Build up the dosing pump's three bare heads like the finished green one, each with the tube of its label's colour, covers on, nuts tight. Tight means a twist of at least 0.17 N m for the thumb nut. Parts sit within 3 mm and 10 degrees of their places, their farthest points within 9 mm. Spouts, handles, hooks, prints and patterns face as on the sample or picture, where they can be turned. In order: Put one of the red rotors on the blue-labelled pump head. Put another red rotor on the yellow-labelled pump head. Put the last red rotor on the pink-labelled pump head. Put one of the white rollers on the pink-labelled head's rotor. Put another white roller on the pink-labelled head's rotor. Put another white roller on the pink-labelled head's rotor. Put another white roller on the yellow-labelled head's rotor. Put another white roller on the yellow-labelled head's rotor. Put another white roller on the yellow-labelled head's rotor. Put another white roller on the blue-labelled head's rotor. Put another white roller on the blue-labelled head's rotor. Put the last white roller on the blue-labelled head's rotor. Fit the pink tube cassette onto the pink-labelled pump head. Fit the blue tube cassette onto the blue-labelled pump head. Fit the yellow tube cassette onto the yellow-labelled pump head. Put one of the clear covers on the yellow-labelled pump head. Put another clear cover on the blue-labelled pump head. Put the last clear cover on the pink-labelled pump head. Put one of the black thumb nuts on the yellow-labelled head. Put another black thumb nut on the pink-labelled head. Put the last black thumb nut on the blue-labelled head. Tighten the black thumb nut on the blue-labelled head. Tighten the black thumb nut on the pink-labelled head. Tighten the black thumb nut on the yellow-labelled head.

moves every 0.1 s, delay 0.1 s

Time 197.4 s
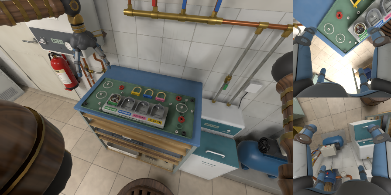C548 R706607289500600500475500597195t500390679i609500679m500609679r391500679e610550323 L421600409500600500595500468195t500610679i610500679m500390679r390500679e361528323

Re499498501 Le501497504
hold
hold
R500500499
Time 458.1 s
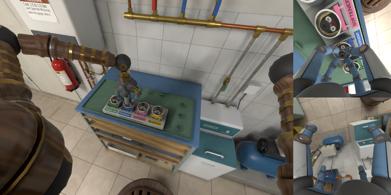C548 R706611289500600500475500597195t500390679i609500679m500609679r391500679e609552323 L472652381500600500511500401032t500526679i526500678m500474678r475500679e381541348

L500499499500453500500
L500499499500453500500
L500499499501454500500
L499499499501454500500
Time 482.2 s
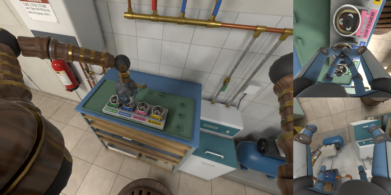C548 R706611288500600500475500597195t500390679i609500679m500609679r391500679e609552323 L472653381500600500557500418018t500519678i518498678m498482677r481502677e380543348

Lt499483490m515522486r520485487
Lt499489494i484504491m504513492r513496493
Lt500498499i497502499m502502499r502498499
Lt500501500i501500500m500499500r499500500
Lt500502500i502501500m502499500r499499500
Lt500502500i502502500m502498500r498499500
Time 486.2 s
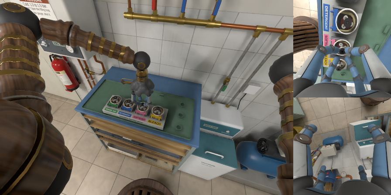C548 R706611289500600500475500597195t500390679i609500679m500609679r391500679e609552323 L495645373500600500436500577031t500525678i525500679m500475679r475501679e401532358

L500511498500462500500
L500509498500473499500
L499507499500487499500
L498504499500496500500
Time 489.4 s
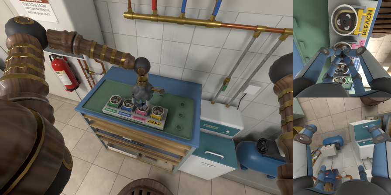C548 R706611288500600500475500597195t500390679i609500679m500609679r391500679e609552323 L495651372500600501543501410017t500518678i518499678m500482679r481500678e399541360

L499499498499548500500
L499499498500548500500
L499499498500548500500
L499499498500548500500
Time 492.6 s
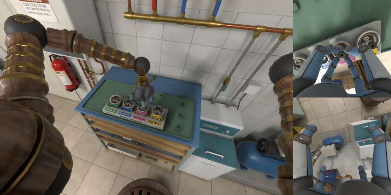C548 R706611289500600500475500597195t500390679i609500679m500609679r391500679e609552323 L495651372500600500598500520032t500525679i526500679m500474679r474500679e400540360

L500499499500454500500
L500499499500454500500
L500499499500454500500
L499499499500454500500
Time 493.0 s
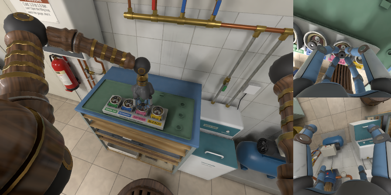C548 R706611289500600500475500597195t500390679i609500679m500609679r391500679e609552323 L495651372500600500562500578032t500525679i526500679m500474679r474500679e401538360

L499499499500454500500
L499500499500454500500
L500500499500453500500
L500499499500453500500
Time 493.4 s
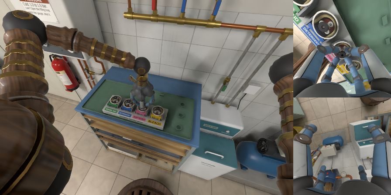C548 R706611289500600500475500597195t500390679i609500679m500609679r391500679e609552323 L495651372500600500497500600032t500525679i526500679m500474679r474500679e401537360

L499499499500454500500
L499500499500454500500
L499500499500454500500
L499499499500454500500e502501501
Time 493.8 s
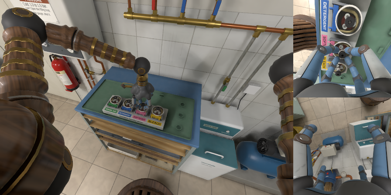C548 R706611289500600500475500597195t500390679i609500679m500609679r391500679e609552323 L495651372500600500433500574032t500525679i526500679m500474679r474500679e402535359

L499499499500458500500
L500499499500475500500
L500499499500492500500
hold
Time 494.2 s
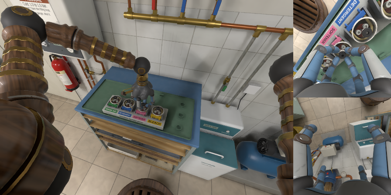C548 R706610289500600500475500597195t500390679i609500679m500609679r391500679e609552323 L496651372500600500406500534032t500525679i526500679m500474679r474500679e403534359

hold
L499499499500506500500t500497500i496500500m500504500r504500500
L499499499500514500500t500495500i495500500m500506500r506500500
L499499499501528500500i494500499m500506499
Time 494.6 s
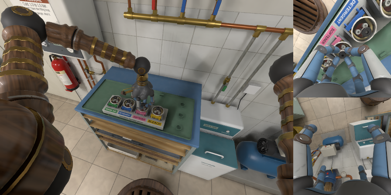C548 R706610289500600500475500597195t500390679i609500679m500609679r391500679e609552323 L495651372500600500408500540029t500524679i525500679m500475679r476500679e403534359

L499500499501541500500t500495500i494500499m500506499
L500500499500546500500t500501500i495500500m500506500r501500499
L500500499500547500500t500501500i495500500m501500500
L500499499500548500500t500496498i497500498m501504497r506499497
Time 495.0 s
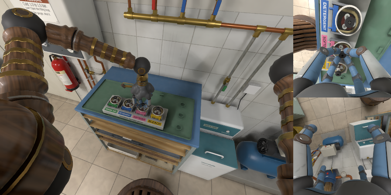C548 R706610289500600500475500597195t500390679i609500679m500609679r391500679e609552323 L496651372500600500447500585021t500522679i520499679m499481680r479501679e402535359

L499500499500548500500t500487494i487502492m501513492r516499492
L499500500500548500500t500481490i478502485m500522486r524499486
L500499499500548500500t500481489i475502483m500525485r526500484
L500499499500548500500i475502484r525501485
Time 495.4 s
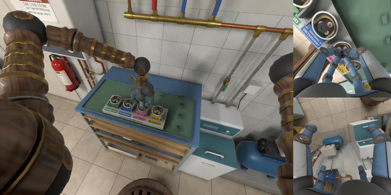C548 R706610289500600500475500597195t500390679i609500679m500609679r391500679e609552323 L495651372500600500517500599017t500519679i518499678m500482678r481500678e401537359

L500499499500548500500m499524485
L500499499500548500500i475503484
L500499499500548500500
L500499499500548499500
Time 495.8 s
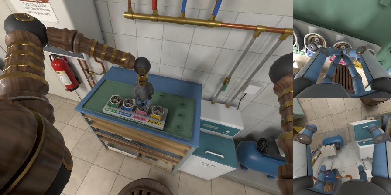C548 R706610289500600500475500597195t500390679i609500679m500609679r391500679e609552323 L495651372499600500578500562017t500519678i518499678m500482678r482500678e401539360

L500499498500548499500
L500499498500548500500
L500499498500548500500
L500499498500548500500
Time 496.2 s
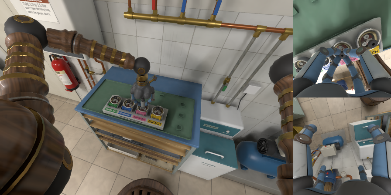C548 R706610289500600500475500597195t500390679i609500679m500609679r391500679e609552323 L495651372500600500600500494017t500519678i518499678m500482678r482500678e400540359

L500499498500548500500
L500499498500548500500
L500499498500548500500
L500499498500548500500
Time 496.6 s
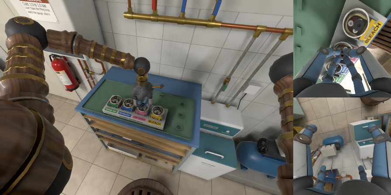C548 R706610288500600500475500597195t500390679i609500679m500609679r391500679e609552323 L495651373500600500571500429017t500519678i518499678m500482678r482500678e399541359

L500499498500548500500
L500499497500548500500i475504484m498524486r524502486
L500499497500548500500
L500499497500548500500
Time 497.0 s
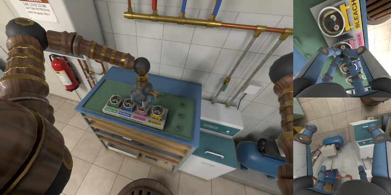C548 R706610288500600500475500597195t500390679i609500679m500609679r391500679e609552323 L495651373500600501506501400017t500519678i518499678m500482678r481500678e399542359

L499499497500548500500
L499499498500548500500
L499499498500548501500
L499499498500548501500
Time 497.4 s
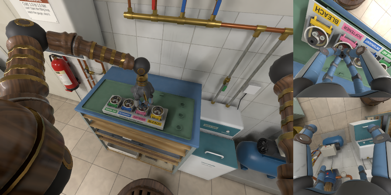C548 R706610288500600500475500597195t500390679i609500679m500609679r391500679e609552323 L496651373500600501438501421017t500519678i518499678m499482678r481500678e398543359

L499499498499543500500r525502485
L499499498499525500500
L499499498500508500500
hold
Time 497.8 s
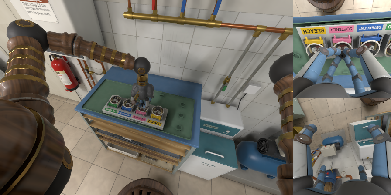C548 R706610288500600500475500597195t500390679i609500679m500609679r391500679e609552323 L496651372500600500408500461017t500519678i518499678m499483678r481501678e399543360

hold
L499499498500497500500t500487494i482504490m500517491r518501490
L499499498500493500500t500496498i495501497m500505497r506500497
L499499498500484500500t500501500i501500500m500499500r499500500
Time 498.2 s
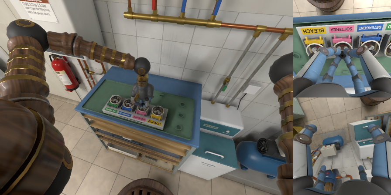C548 R706610288500600500475500597195t500390679i609500679m500609679r391500679e609552323 L496651373500600501409500459018t500520679i518499678m500482678r481500679e399543360

L498499498500475500500m499499500
L499499498499465500500t500502500i501500500m499499500r498501500
L499500499499457500500t500502499i502500499m499498499r498501499
L499500499500454500500t500504500i505500500m499495499r496501499
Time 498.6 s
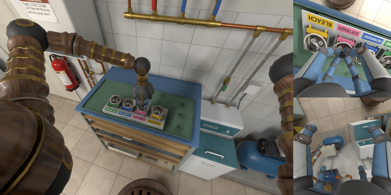C548 R706610289500600500475500597195t500390679i609500679m500609679r391500679e609552323 L496651372500600500434500425023t500522679i520499678m500480679r478500679e399543360

L499499499500453500500m499494499r496501499
L499499499500453500500i504500501m500495500r497500500
L499500499500454500500t500501500m501498501
L499500499501454500500
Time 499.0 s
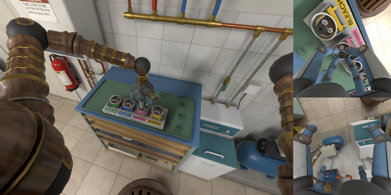C548 R706610289500600500475500597195t500390679i609500679m500609679r391500679e609552323 L496651372500600500499500400032t500525679i525499678m499474678r474500678e399542360

L499499499501453500500
L499499499500453500500i501501500
L500499499500454499500
L500499499500454499500
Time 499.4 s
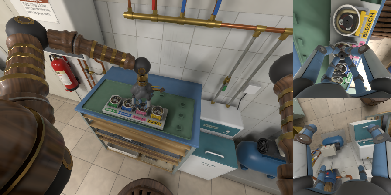C548 R706610289500600500475500597195t500390679i609500679m500609679r391500679e609552323 L495651372500600500564500423032t500525679i525500679m500474679r474500678e400541360

L499499499500453500500
L499500499500453500500
L500500499500454500500
L499499499500454500500
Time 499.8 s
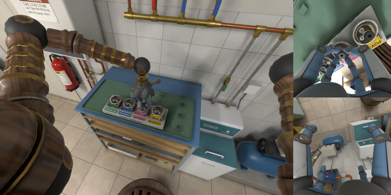C548 R706610289500600500475500597195t500390679i609500679m500609679r391500679e609552323 L495651372500600500599500484032t500525679i526500679m500474679r474500678e400540360

L499499499500454500500
L499499499501454500500
L500499499501453500500
L500499499500453500500
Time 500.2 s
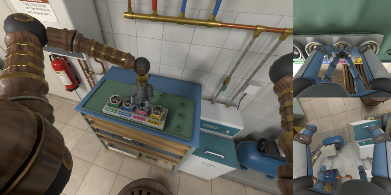C548 R706610289500600500475500597195t500390679i609500679m500609679r391500679e609552323 L495651372500600500586500551032t500525679i526500679m500474679r474500678e400539360

L500499499500454500500
L499499499500454500500e502504502
L499500499500454500500
L499500499500453500500
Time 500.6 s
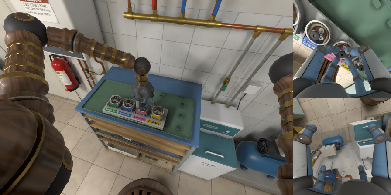C548 R706611289500600500475500597195t500390679i609500679m500609679r391500679e609552323 L495652372500600500532500595032t500525679i526500679m500474679r474500678e401538360

L500499499500453500500
L500499499500454500500
L499500499500454500500
L499500499500454500500
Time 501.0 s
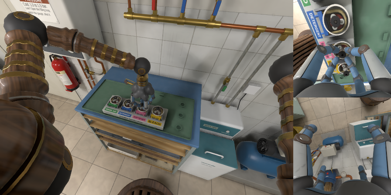C548 R706611289500600500475500597195t500390679i609500679m500609679r391500679e609552323 L496652372500600500463500593032t500525679i526500679m500474679r474500678e401538360

L499499499500454500500
L499499499500453500500
L499499499500458500500
L500499499500475500500
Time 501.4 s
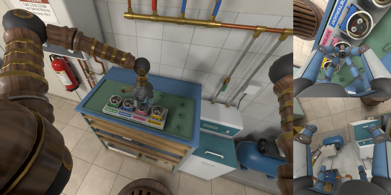C548 R706611289500600500475500597195t500390679i609500679m500609679r391500679e609552323 L495652372500600500412500547032t500525679i526500679m500474679r474500678e402536360

hold
hold
hold
L499500499500506500500t500495500i496500500m500505500r504500500
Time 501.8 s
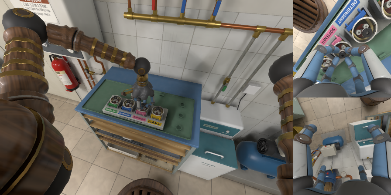C548 R706611289500600500475500597195t500390679i609500679m500609679r391500679e609552323 L496652372500600500406500535032t500525679i526500679m500474679r474500678e402535360

L499500499500513500500
L499499499500527500500t500495500i495500500m500505500r504500500
L499499499500541500500t500499500i495500500m500506500r504500500
L500500499500547500500i495500500m500505500r504500500
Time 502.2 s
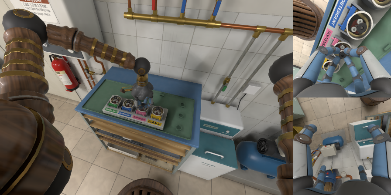C548 R706611289500600500475500597195t500390679i609500679m500609679r391500679e609552323 L495652372500600500421500561023t500521679i522500679m500479679r477500679e402536360

L500500499500548500500i495500500m500506500r505500500
L499499499501548500500t500498499i499500499m500502499r501500499
L499499499501548499500t500491496i490500494m500510494r509499495
L499500499500548500500t500485492i480501488m501520488r518499489
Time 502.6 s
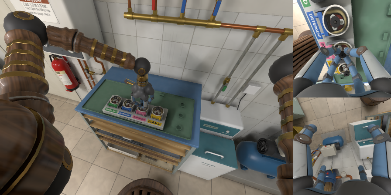C548 R706611289500600500475500597195t500390679i609500679m500609679r391500679e609552323 L495652372500600500481500598020t500522679i520500679m500482680r479501679e401537360

L500499499500548500500t500481489i474501483m501526483r525499484
L500499499500548500500i475501484r524499485
L500499499500548500500
L500498499500548500500
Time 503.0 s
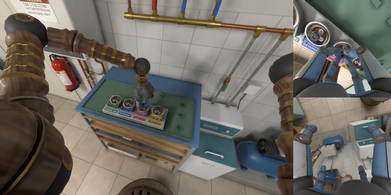C548 R706611289500600500475500597195t500390679i609500679m500609679r391500679e609552323 L495652372500600500551500586017t500519678i518500678m500483679r481500678e401539360

L500498499500548500500r523500486
L500499499500548499500
L500499498500548499500
L500498498500548500500
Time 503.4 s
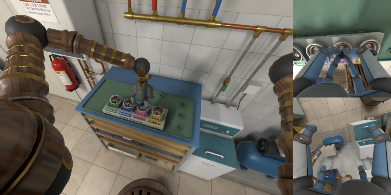C548 R706611288500600500475500597195t500390679i609500679m500609679r391500679e609552323 L495652372500600500598500521017t500519678i518500678m500483679r482500678e400540360

L501498498500548500500
L501499498500548500500
L500498498500548500500
L500498498500548500500
